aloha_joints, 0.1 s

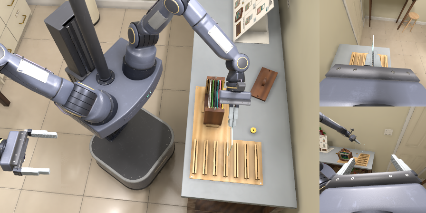R joints -7 -36 -57 98 35 88 78, 230 -434 1313, 78 59 -21, 62 -77 16, 110. L joints -25 37 -33 93 71 49 70, 589 62 1098, 41 -70 -59, -86 -51 0, 2. Torso joints 580. Base. Camera 731 -474 2169, -33 36 -87, 80 60 -6
[-0.444, 0.650, -0.584, 1.626, 1.233, 0.847, 1.225, 0.02, -0.130, -0.637, -0.988, 1.705, 0.608, 1.533, 1.361, 1.00, 0.580, 0.000, 0.000, 0.000]

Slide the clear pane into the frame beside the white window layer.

[-0.434, 0.513, -0.615, 1.770, 1.183, 0.866, 1.170, 0.00, -0.129, -0.637, -0.987, 1.704, 0.608, 1.533, 1.362, 1.00, 0.580, 0.000, 0.000, 0.000]
